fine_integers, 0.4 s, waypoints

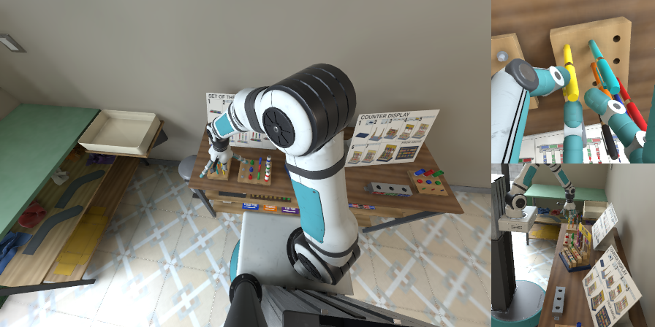R 412 352 142, 3 8 -100, 89 46 6, 21, tips 0 -18 147, 107 -35 135, 11 15 146, -11 15 146, -113 -36 129. Base. Camera 9 196 843, 51 5 -86, 10 -99 0
41239,35192,14236,-16177,-26669,-1276,2083,0,-1800,14682,10685,-3454,13458,1089,1532,14626,-1100,1480,14632,-11273,-3635,12919,0,0,0

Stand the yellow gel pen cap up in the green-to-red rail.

41257,35218,14261,-16176,-26674,-1278,768,0,-1014,14690,11284,-3654,12860,726,967,14644,-669,949,14649,-11228,-3645,12947,-2,5,0
